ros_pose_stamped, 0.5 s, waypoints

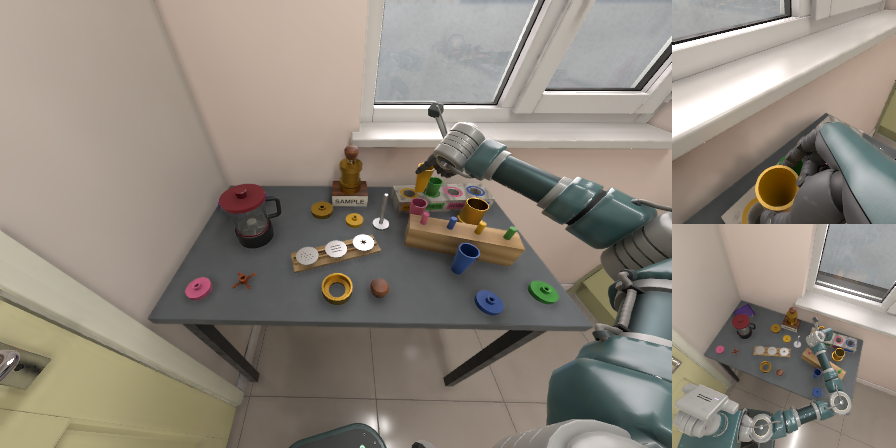R 656 -425 169, 60 17 -78, 27 -96 0, 28, tips 15 16 125, 14 75 126, 7 43 73, -10 40 65, -21 40 58. Base. Head -13 44. Camera 133 -24 518, 70 -16 -70, -22 -97 0
pose: {position: {x: 0.6560, y: -0.4247, z: 0.1687}, orientation: {x: -0.935, y: -0.128, z: -0.326, w: 0.047}}
gripper: {position: 0.0278}
thumb: {thumb_x: 0.0147, thumb_y: 0.0161, thumb_z: 0.1247}
index: {index_x: 0.0145, index_y: 0.0745, index_z: 0.1260}
middle: {middle_x: 0.0066, middle_y: 0.0433, middle_z: 0.0725}
ring: {ring_x: -0.0095, ring_y: 0.0401, ring_z: 0.0648}
little: {little_x: -0.0213, little_y: 0.0397, little_z: 0.0583}
base: {forward: 0.0000, left: 0.0000, turn_left: 0.000}
head: {pan: -0.226, tilt: 0.769}

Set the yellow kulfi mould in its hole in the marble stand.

pose: {position: {x: 0.6930, y: -0.4144, z: 0.1389}, orientation: {x: -0.932, y: -0.153, z: -0.324, w: 0.055}}
gripper: {position: 0.0247}
thumb: {thumb_x: 0.0150, thumb_y: 0.0188, thumb_z: 0.1244}
index: {index_x: 0.0146, index_y: 0.0724, index_z: 0.1258}
middle: {middle_x: 0.0066, middle_y: 0.0435, middle_z: 0.0720}
ring: {ring_x: -0.0096, ring_y: 0.0401, ring_z: 0.0650}
little: {little_x: -0.0214, little_y: 0.0393, little_z: 0.0576}
base: {forward: 0.0001, left: -0.0001, turn_left: 0.000}
